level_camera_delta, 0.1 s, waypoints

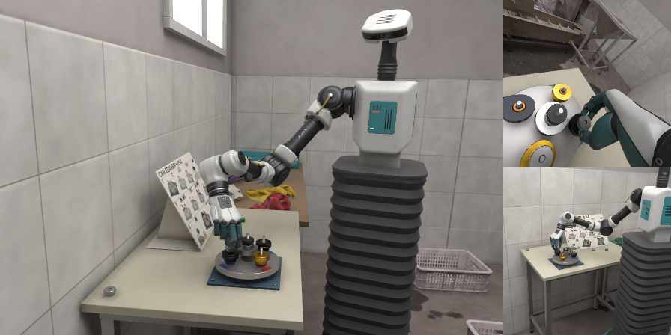R -50 428 1011, 0 100 1, 41 1 -91, 22, tips 13 28 124, 24 66 125, 6 66 125, -10 40 59, -21 40 54. Base. Camera 1379, 0 20 98, 100 -2 0

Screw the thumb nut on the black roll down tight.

R501501500499576500486t503511498i499496499m500497499r500501498l500501498 B500500500
